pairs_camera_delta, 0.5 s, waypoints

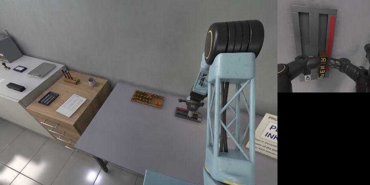R 397 142 1041, 13 52 84, 31 -83 46, 10, tips 0 -18 158, 30 97 176, 0 15 160, -30 95 176. Camera 1645, 0 -69 -72

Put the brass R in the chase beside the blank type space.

position x=+2 y=+8 z=+3 rotation rx=-1.5 ry=-0.4 rz=+0.4 grip=-10 thumb thumb_x=+0 thumb_y=+5 thumb_z=-3 index index_x=+0 index_y=+0 index_z=+0 middle middle_x=+0 middle_y=-7 middle_z=-4 ring ring_x=+0 ring_y=+1 ring_z=-1
